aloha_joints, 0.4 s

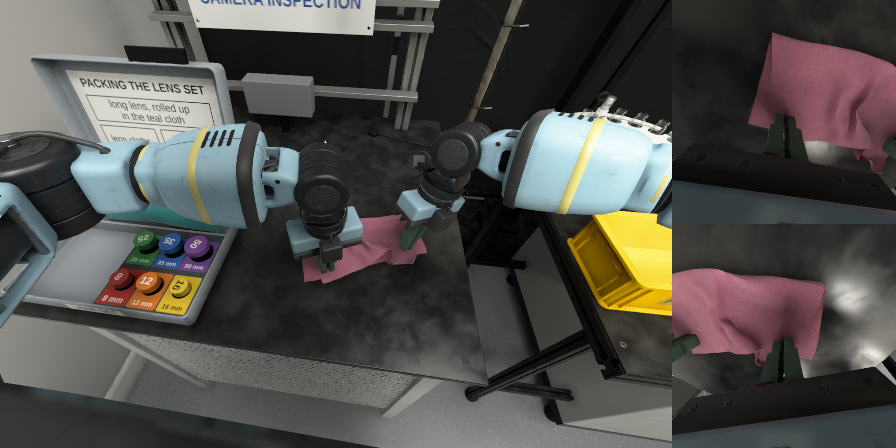R joints 122 24 -106 82 107 -70 19, 546 -83 17, -13 20 -97, 55 -80 -24, 4. L joints 113 24 -94 102 82 -85 104, 475 66 15, 1 0 -100, 43 -90 1, 4. Torso joints 362. Base. Head 8 50. Camera 205 11 459, 64 9 -76, 14 -99 0
[1.978, 0.422, -1.635, 1.786, 1.433, -1.479, 1.815, 0.04, 2.131, 0.412, -1.850, 1.428, 1.876, -1.221, 0.336, 0.04, 0.362, 0.000, 0.000, 0.000, 0.140, 0.872]

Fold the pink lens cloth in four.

[1.977, 0.465, -1.640, 1.814, 1.430, -1.473, 1.703, 0.06, 2.123, 0.409, -1.853, 1.423, 1.875, -1.218, 0.332, 0.06, 0.362, 0.000, 0.000, 0.000, 0.139, 0.872]
